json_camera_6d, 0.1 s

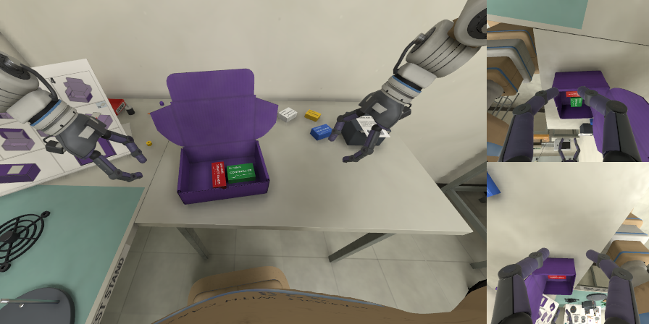R 253 -40 461, -34 63 70, 15 77 -63, 59, tips 0 -38 146, 0 38 147. L -250 10 419, 42 52 74, -15 -77 63, 30, tips 0 24 146, 0 -23 147. Base. Head -9 50. Camera 1273, 0 -63 -77
{"right": {"position": [0.253, -0.040, 0.461], "rotation": [0.929, 0.110, 0.353, 0.147, 0.766, -0.626], "gripper": 0.059, "thumb": [0.000, -0.038, 0.146], "index": [0.000, 0.038, 0.147]}, "left": {"position": [-0.250, 0.010, 0.419], "rotation": [-0.895, 0.375, 0.240, -0.153, -0.765, 0.625], "gripper": 0.030, "thumb": [0.000, 0.024, 0.146], "index": [0.000, -0.023, 0.147]}, "base": [0.000, 0.000, 0.000], "head": [-0.150, 0.881]}

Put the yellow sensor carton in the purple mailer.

{"right": {"position": [0.253, -0.039, 0.460], "rotation": [0.929, 0.110, 0.353, 0.147, 0.766, -0.626], "gripper": 0.059, "thumb": [0.000, -0.038, 0.146], "index": [0.000, 0.037, 0.147]}, "left": {"position": [-0.250, 0.011, 0.418], "rotation": [-0.895, 0.375, 0.240, -0.153, -0.765, 0.625], "gripper": 0.030, "thumb": [0.000, 0.024, 0.146], "index": [0.000, -0.023, 0.147]}, "base": [0.004, -0.001, 0.012], "head": [-0.148, 0.880]}
